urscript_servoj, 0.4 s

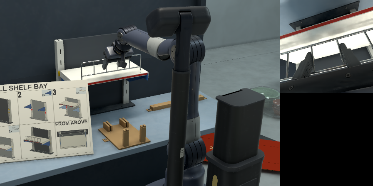R joints -1 9 79 -6 51 9, 570 -6 289, 65 -7 -76, 10 100 0, 59. Torso joints 321. Camera -985 972 923, 75 -54 -38, -58 -81 2
servoj([-0.0227, 0.1617, 1.3851, -0.1046, 0.8939, 0.1569])
rq_move(118)
set_torso([0.321])

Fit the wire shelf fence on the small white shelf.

servoj([-0.0181, 0.1617, 1.3846, -0.1003, 0.8935, 0.1502])
rq_move(140)
